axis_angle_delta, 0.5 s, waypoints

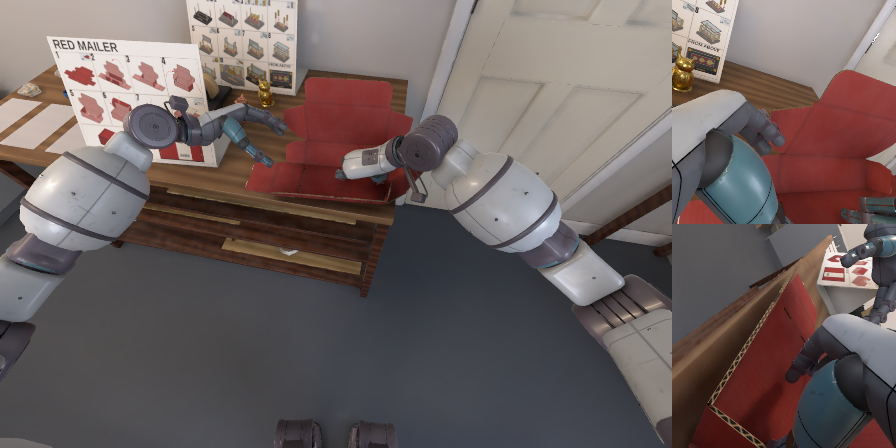R 713 -49 806, 47 -2 -88, 7 100 2, 49, tips 22 10 153, 21 106 154, 8 54 93. L 738 174 901, -9 -81 -58, -100 10 1, 108, tips 22 6 153, 30 -122 154, 6 -122 154. Base. Camera 216 2 1345, 54 2 -84, 3 -100 0

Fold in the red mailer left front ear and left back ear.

right position: 0.0 0.0 -0.6; rotation: 0.36 0.92 0.17 0.8; gripper: 4.9; thumb: 0.0 0.0 0.0; index: 0.0 0.0 0.0; middle: 0.0 0.0 0.0
left position: 0.1 0.0 -0.1; gripper: 10.9; thumb: 0.0 0.0 0.0; index: -0.1 0.1 0.1; middle: 0.0 0.0 0.0
base: 0.0 0.0 0.0
